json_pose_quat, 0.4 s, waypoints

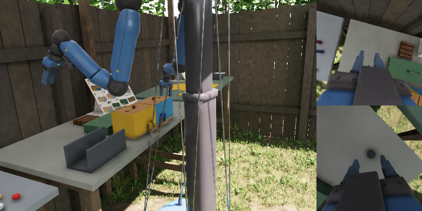R 517 -502 77, 19 -8 -98, -42 -91 0, 64. L 451 433 343, 51 16 -85, 31 -95 0, 32. Base. Camera -750 987 505, 65 -72 -25, -75 -66 -6
{"right": {"position": [0.517, -0.502, 0.077], "rotation": [0.021, 0.971, -0.216, 0.102], "gripper": 0.064}, "left": {"position": [0.451, 0.433, 0.343], "rotation": [0.042, -0.949, -0.149, -0.273], "gripper": 0.032}, "base": [0.000, 0.000, 0.000]}

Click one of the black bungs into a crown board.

{"right": {"position": [0.517, -0.510, 0.024]}}
